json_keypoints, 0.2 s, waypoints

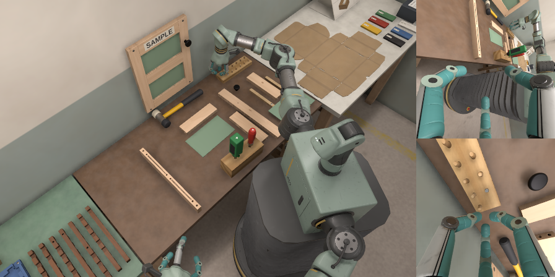R 222 -756 66, 6 -7 -100, 38 93 -5, 17, tips 0 -17 147, 14 8 147, -14 8 147. L 502 133 222, -26 -81 -53, -16 -50 85, 79, tips 0 47 147, 41 -24 147, -40 -24 146. Base. Camera 434 373 1233, -7 -53 -84, -99 17 -3
{"right": {"points": [214.9, -746.9, 185.8, 214.6, -773.0, 67.2, 228.6, -738.7, 65.4], "thumb": [0.0, -16.5, 146.7], "index": [14.3, 8.3, 147.0], "middle": [-14.5, 8.1, 146.7]}, "left": {"points": [534.1, 229.5, 285.2, 494.8, 107.8, 263.7, 510.1, 157.5, 180.0], "thumb": [0.0, 47.5, 147.0], "index": [40.8, -23.9, 146.6], "middle": [-40.4, -24.1, 146.1]}, "base": [0.0, 0.0, 0.000]}

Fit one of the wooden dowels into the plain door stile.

{"right": {"points": [206.8, -761.7, 184.1, 206.0, -789.0, 65.8, 220.6, -754.6, 63.7], "thumb": [0.0, -16.7, 146.7], "index": [14.7, 8.2, 147.3], "middle": [-14.4, 8.7, 147.1]}, "left": {"points": [534.2, 229.5, 285.7, 494.8, 107.9, 264.1, 510.1, 157.3, 180.7], "thumb": [0.0, 47.4, 147.0], "index": [41.1, -24.2, 146.6], "middle": [-40.2, -23.8, 146.1]}, "base": [0.0, 0.1, 0.000]}
